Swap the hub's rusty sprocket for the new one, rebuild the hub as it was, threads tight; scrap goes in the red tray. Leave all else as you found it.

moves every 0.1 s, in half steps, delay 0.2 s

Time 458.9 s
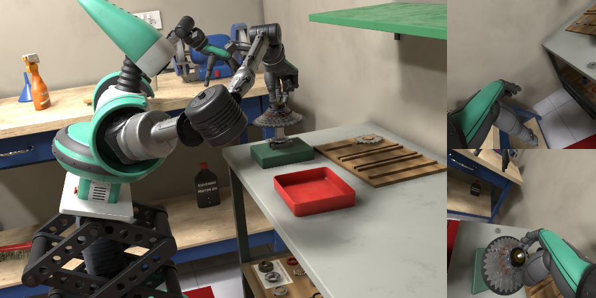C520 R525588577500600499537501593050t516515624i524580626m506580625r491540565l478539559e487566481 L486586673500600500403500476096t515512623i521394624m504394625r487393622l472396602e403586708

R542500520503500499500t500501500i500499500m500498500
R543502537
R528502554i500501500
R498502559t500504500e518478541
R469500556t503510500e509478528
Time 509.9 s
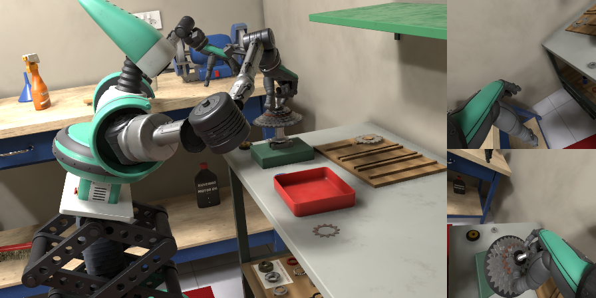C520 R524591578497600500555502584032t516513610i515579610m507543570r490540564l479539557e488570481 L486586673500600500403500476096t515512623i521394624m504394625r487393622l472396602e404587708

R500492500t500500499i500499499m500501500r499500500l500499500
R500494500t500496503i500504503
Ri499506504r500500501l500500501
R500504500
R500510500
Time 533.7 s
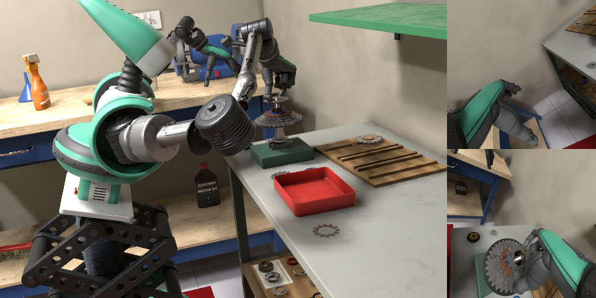C520 R523584578498600500553501585036t515512612i515582613m506545563r490543556l478542551e490572484 L486586673500600500403500476096t515512623i521394624m504394625r487393622l472396602e404587708

R498478499
hold
hold
R500502500
R501502498
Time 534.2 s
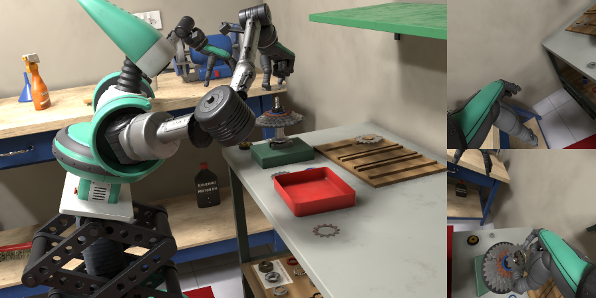C520 R523577578498600500553501585036t515512612i515582613m506545563r490543556l478542551e491568486 L486587673500600500403500476096t515512623i521394624m504394625r487393622l472396602e404586708

R509502485
R518504466
R531504444
R540506428
R548512415
R551522407
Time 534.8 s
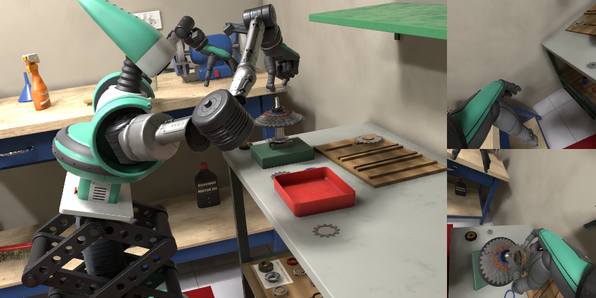C520 R526577572498600500553501585036t515512612i515582613m506545563r490543556l478542551e489570483 L486586673500600500403500476096t515512623i521394624m504394625r487393622l472396602e404586708

R547544412e468524460
R541568427e465526461
R528592454e466532464
R515608474e471532471
R506614490e471530474
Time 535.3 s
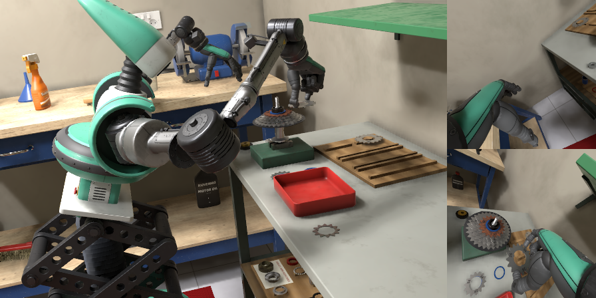C520 R538585551498600500553501585036t515512612i515582613m506545563r490543556l478542551e481577472 L486586673500600500403500476096t515512623i521394624m504394625r487393622l472396602e404587708

R502614497e476528479
R497606501e480524483
R499594502e486518489
R500572500
R498554499
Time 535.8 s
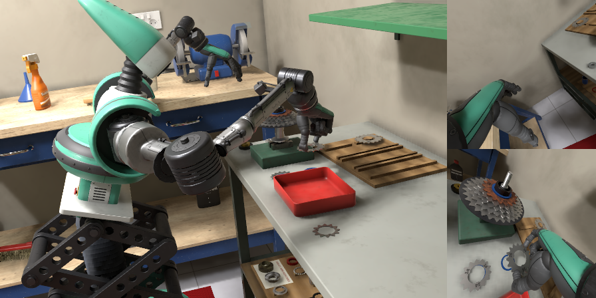C520 R540613547498600500553502585036t515512612i515582613m506545563r490543556l478542551e474585466 L486587673500600500403500476096t515512623i521394624m504394625r487393622l472396602e404587708

R500528500
R500512500
R500502500
hold
hold
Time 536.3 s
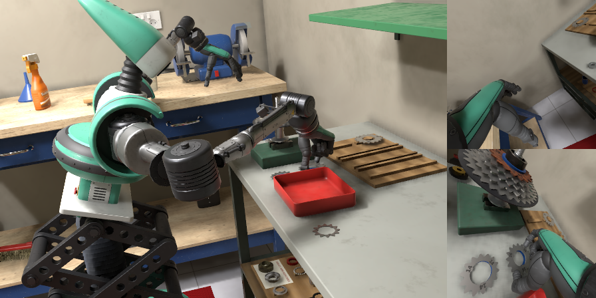C520 R540625547498600500553501585036t515512612i515582613m506545563r490543556l478542551e473587465 L486586673500600500403500476096t515512623i521394624m504394625r487393622l472396602e404587708

R500504500
R500510500
R500514500
R500512500502502501500t501511498i502489497
Rt500504500i500496500
Rt500499501i500501501
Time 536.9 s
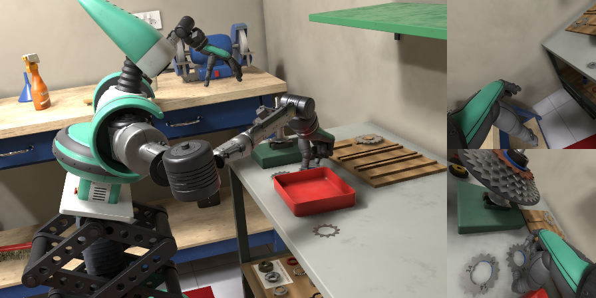C520 R540626547498600500553501585036t515512612i515582613m506545563r490543556l478542551e473587465 L486586673500600500403500476096t515512623i521394624m504394625r487393622l472396602e404587708

Rt500498503i500502503
Rt500498503i500502503
R500504500
Rt500498503i500502503
R500502500t500498504i500502504
R500500500t500497504i500502504
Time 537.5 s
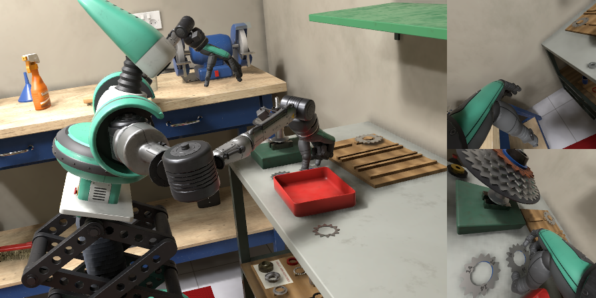C520 R540627547497600501553501585040t515510615i515584616m506545563r490543556l478542551e473587465 L486586673500600500403500476096t515512623i521394624m504394625r487393622l472396602e404587708

Ri500502503
Rt499498501
R498506499
hold
R498504499t501501496i500499496m500498512r500497510l501497508
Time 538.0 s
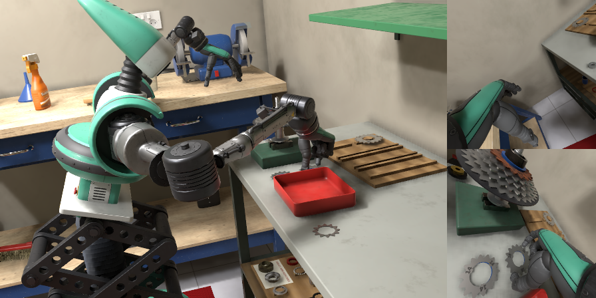C520 R540626548498600501553501585042t514508619i515586620m506545563r490543556l478542551e473587465 L485586673500600500403500476096t515512623i521394624m504394625r487393622l472396602e404587708

R500488500t502508488i501493488
R500466500t502510490i501490491
R500438500t500505499i500495500m500500501r500500502
R497418501t500499498i500500497m500501500r500500501
R497402501t500501497i500499496
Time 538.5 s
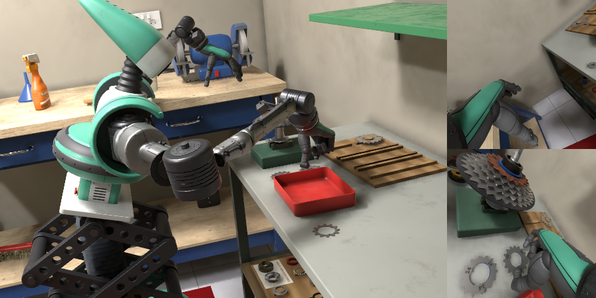C520 R540621547497600501553501585029t516516609i516578611m506543574r490540565l479539559e473587465 L486586673500600500403500476096t515512623i521394624m504394625r487393622l472396602e404587708

R499392502t500501495i500499494m500500501e520470517
R499386502t500503497i500497498
R496386507501500498500t500503499i500497499m500500499
R484396523t501508498i501492498m500500497r500500498l500501498
R475408543t500502500i500498500m500500499r500501500l500501500
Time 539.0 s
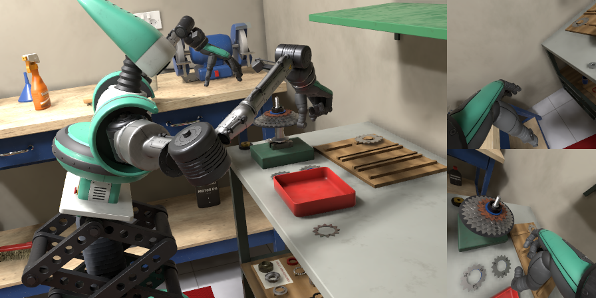C520 R540594548498600501554501584027t516518607i516576608m506544574r490540566l479539559e477581469 L486586673500600500403500476096t515512623i521394624m504394625r487393622l472396602e404586708

R462434568t501499500i500502500m500500501l500500501e533464538
R451460587t500496501i499504501r500500501e530462539
R445480597
R445494597501498498500
R456516578
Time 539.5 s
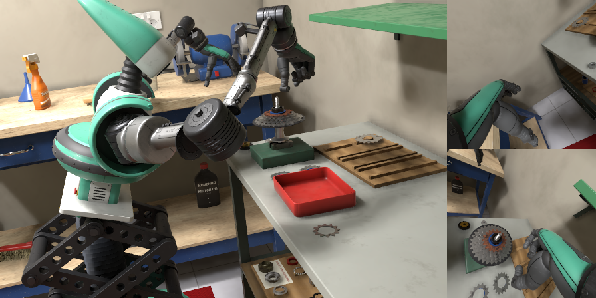C520 R531576563498600501554500584024t516519606i516575607m506544574r490540566l479539560e485572478 L486587673500600500403500476096t515512623i521394624m504394625r487393622l472396602e404587708

R470534554
R486552527
R497564510
R501566498
R501556498e492514486
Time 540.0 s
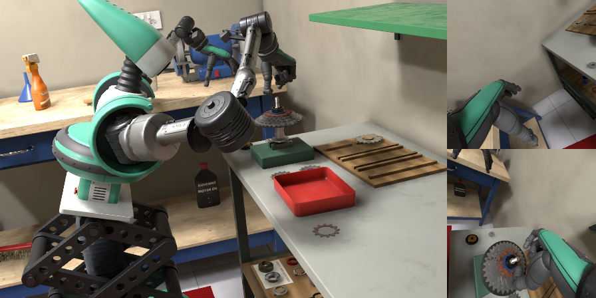C520 R523583578499600501553500585025t516519607i516575607m506544574r490540566l479539560e490571484 L486586673500600500403500476096t515512623i521394624m504394625r487393622l472396602e404586708

R500534500
hold
hold
Rm500499501
R498504499
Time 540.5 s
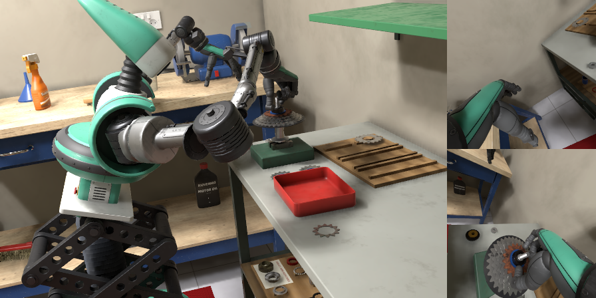C520 R524592578499600501553499585025t516519607i516575607m506544574r490540566l479539560e489575481 L486586673500600500403500476096t515512623i521394624m504394625r487393622l472396602e404586708

R498510499499500497500
R497518501m500500501
R497520501499500497500
R497518501
hold
hold
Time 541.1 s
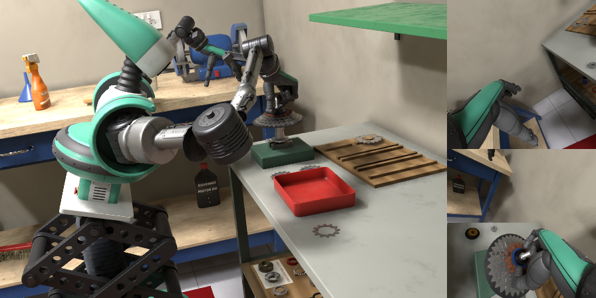C520 R524595578500600501553499585025t516519607i516575607m506543575r490540566l479539560e489576481 L486586673500600500403500476096t515512623i521394624m504394625r487393622l472396602e404586708

hold
Rt501505500i501495500
Rm500500499
Ri501495500
Rt500498500i500499500
Rt499500499i500497499m500500498r500500499l500500499
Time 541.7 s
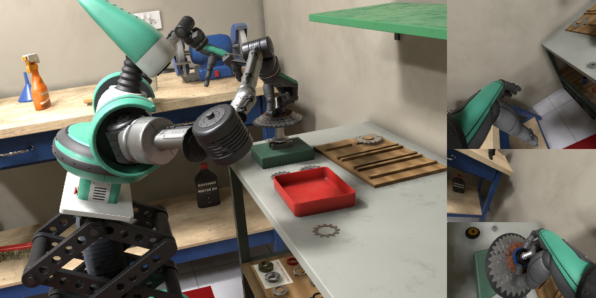C520 R524595578500600501553499585021t517522607i517572608m506544575r490540566l479539560e489576480 L486586673500600500403500476096t515512623i521394624m504394625r487393622l472396602e404586708

Rt499502499i500496499m500500497r500500497l501500497
R498498499t500502499m500500497
R498494499t501504499i501495499m500500497r500500497
R498488499m500500497r500500497l500500497
R497486501t500503499m500500497
R497484501m500500497r500500497
R497484501m500500497l500501498
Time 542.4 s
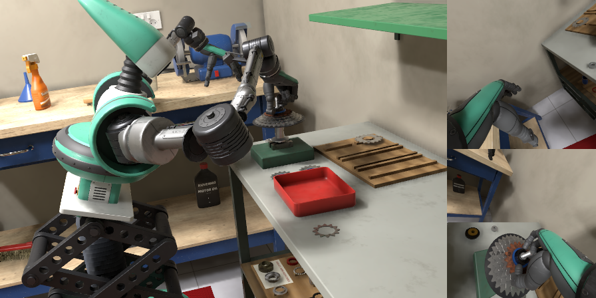C520 R524594578500600501553499585021t517521606i517571608m506544572r490540562l479539556e489576481 L486586673500600500403500476096t515512623i521394624m504394625r487393622l472396602e404586708

R497480501
R496474500t499503499m500500497r499501498
R496464500
R497452501t499502499i500496498m500500497r500502499l500501499
R497446501t499501499m500500499r500501500l500501500
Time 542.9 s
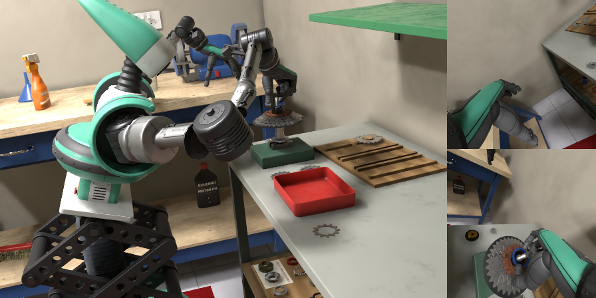C520 R523589578500600501553499585021t517521607i517571608m506544568r490540559l479540553e489574482 L486586673500600500403500476096t515512623i521394624m504394625r487393622l472396602e404586708

R496448500m500500501r500501501l500500501e505474512
R497462498r500500502e499478509
Rl501500502
R500498500
hold
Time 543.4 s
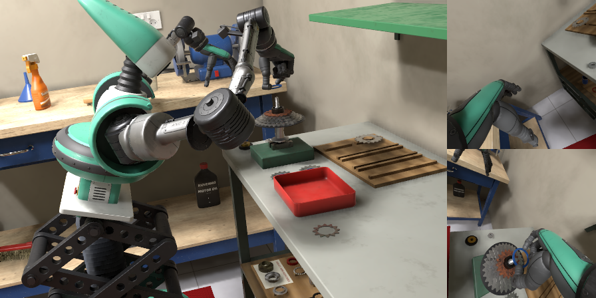C520 R523577578501600501553499585021t517521607i517571608m506544567r490542559l478540554e490569485 L486587673500600500403500476096t515512623i521394624m504394625r487393622l472396602e404587708

hold
R505502480
R512502456
R522504427
R528504410
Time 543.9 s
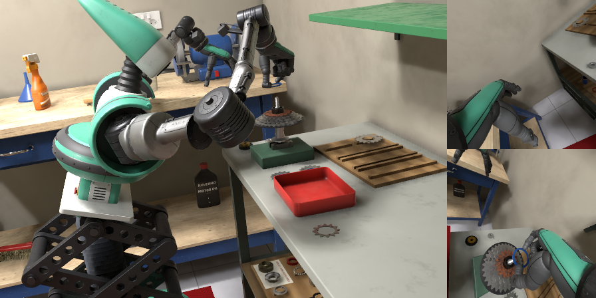C520 R523577577501600501553499585021t516521607i517571608m506544567r490542560l479541555e490569484 L486587673500600500403500476096t515512623i521394624m504394625r487393622l472396602e404586708

R532504398
R532502396e457518451
R533504394e455512457
R532502391
R532504391
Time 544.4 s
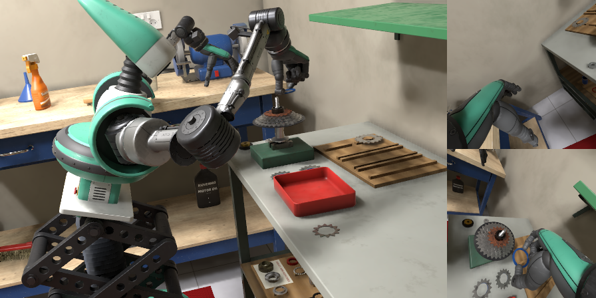C520 R530577555501600501553499585021t516521607i517571608m506544567r490542560l479541555e481575473 L486586673500600500403500476096t515512623i521394624m504394625r487393622l472396602e404586708

R533504394
R534504395
R533502394
R533504394
R533504394
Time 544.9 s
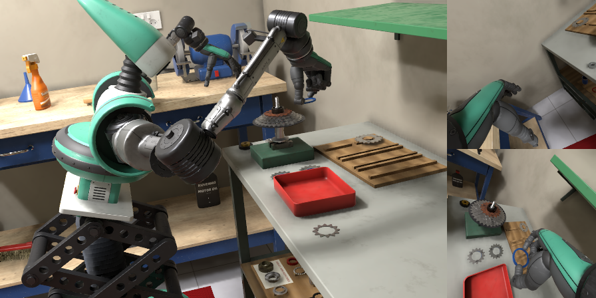C520 R538577527500600501553499585021t516521607i517571608m506544567r490542560l479541555e472578465 L486586673500600500403500476096t515512623i521394624m504394625r487393622l472396602e404586708

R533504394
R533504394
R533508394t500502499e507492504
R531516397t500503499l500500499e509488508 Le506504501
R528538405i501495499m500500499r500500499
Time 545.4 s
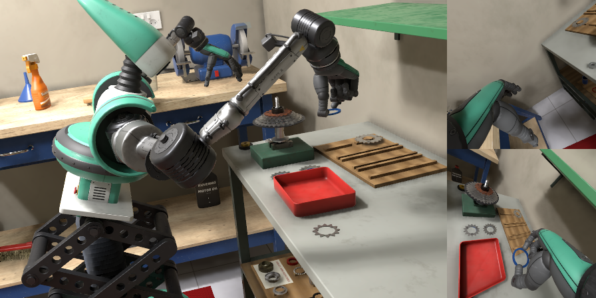C520 R547578499500600502553498585021t516521607i517571608m506544567r490542560l479541555e470579464 L486586673500600500403500476096t515512623i521394624m504394625r487393622l472396602e404586708

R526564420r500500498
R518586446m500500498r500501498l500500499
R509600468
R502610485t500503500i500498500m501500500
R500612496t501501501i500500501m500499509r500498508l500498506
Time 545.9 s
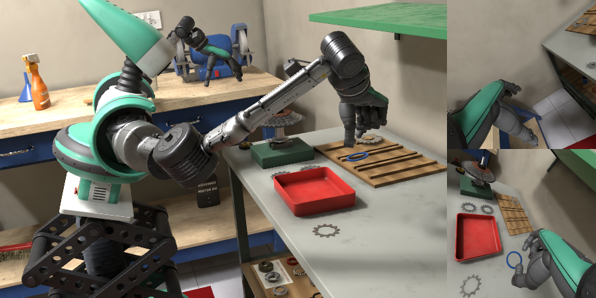C520 R553589477500600501553499585017t517523606i518567607m506544566r490542559l479541554e471580464 L486586673500600500403500476096t515512623i521394624m504394625r487393622l472396602e404586708

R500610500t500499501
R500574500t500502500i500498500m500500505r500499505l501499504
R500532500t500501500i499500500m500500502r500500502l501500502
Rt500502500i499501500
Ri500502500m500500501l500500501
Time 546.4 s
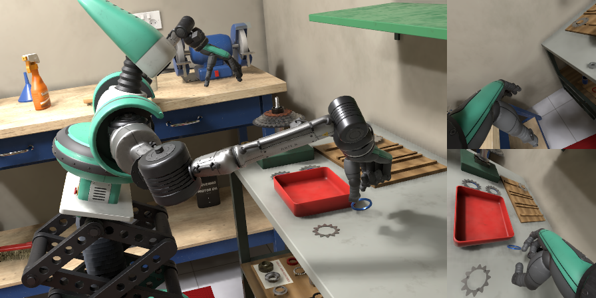C520 R554615475500600501553499585015t517525607i518566608m506543574r490540565l478539559e463586460 L486586673500600500403500476096t515512623i521394624m504394625r487393622l472396602e404586708

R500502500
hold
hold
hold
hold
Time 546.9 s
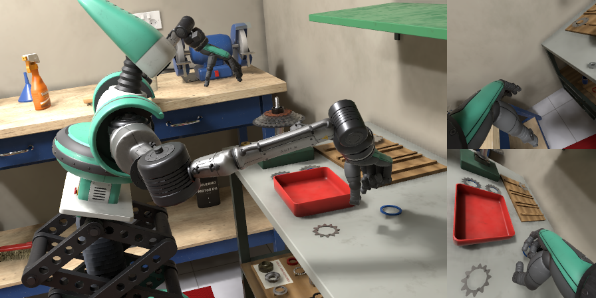C520 R554616475500600501553499585013t517527607i517567607m506543574r490540566l479539560e463586460 L486586673500600500403500476096t515512623i521394624m504394625r487393622l472396602e404586708

R498478499t500497500i499503500
R498452499t500491500i499509500
R499420502t498486505i498514505
R499402502499500502500t498485510i499512509
R497390505i499508509
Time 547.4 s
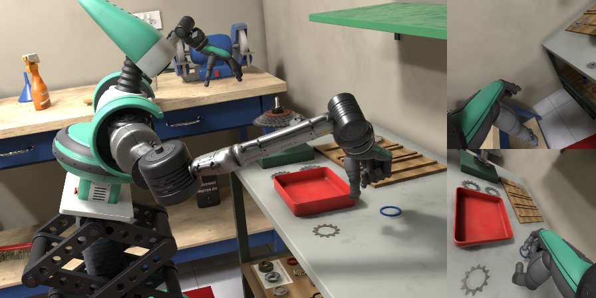C520 R554611475500600501553499585018t517524607i517570608m506543574r490540566l479539560e464585460 L486586673500600500403500476096t515512623i521394624m504394625r487393622l472396602e404586708

R495388513501500503500t499495505i500505506
R488398537t500498502
R481416563t500499501i500502501
R473446589e498488499
R468472604e488496493
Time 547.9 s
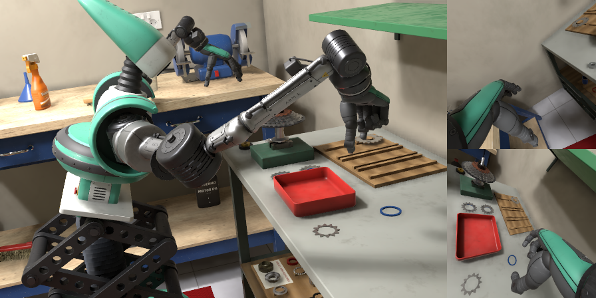C520 R553584479499600502553499585040t515509617i515585618m506543574r490540566l479539560e473579466 L486586673500600500403500476096t515512623i521394624m504394625r487393622l472396602e404586708

R464492611e487502490
R463500613
R465502614501500503500
R464502616
R464502616
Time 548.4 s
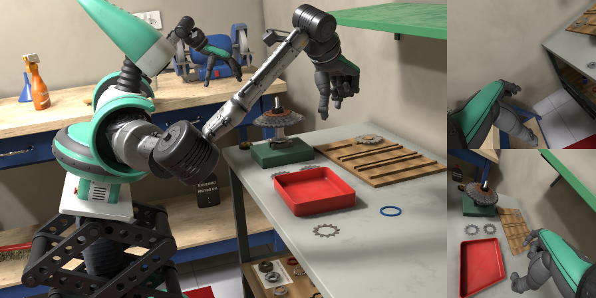C520 R545576504499600500553500585041t515508617i515586619m506543574r490540566l479539560e472579465 L485587673500600500403500476096t515512623i521394624m504394625r487393622l472396602e404586708

R463502613
R466500612e523488516
R466500612
R463500613
R463500613
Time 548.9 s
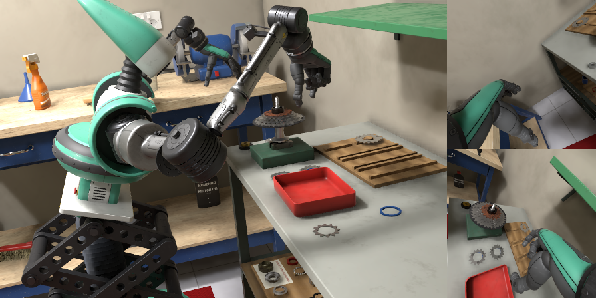C520 R536576534498600500553500585041t515508617i515586619m506543574r490540566l479539560e476578468 L486586673500600500403500476096t515512623i521394624m504394625r487393622l472396602e404586708

R463500613502500501500
R466500612e541478548
R465502610e540474554
R469506600e535478551
R478530568e523496532
